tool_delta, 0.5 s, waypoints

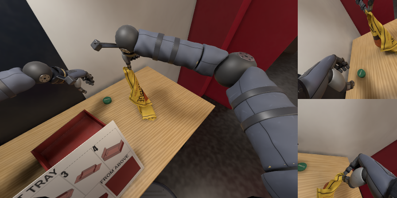R -92 319 494, -2 99 17, -12 -17 98, 0, tips 15 33 124, 17 48 125, 6 46 63, -10 43 55, -22 42 50. L -314 419 449, 5 99 14, -33 14 -93, 40, tips 15 -19 124, 21 -74 125, 4 -75 125, -12 -75 121, -27 -77 109. Base. Head 0 49. Camera 1442, 0 75 66, 100 0 0

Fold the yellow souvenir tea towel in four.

R499500501500500500500t501516494i503483492m500500500r501500500l501499501 L501499500500500500501t500500500i501500500m500500500r500501500l500500500 B500500500 E500501
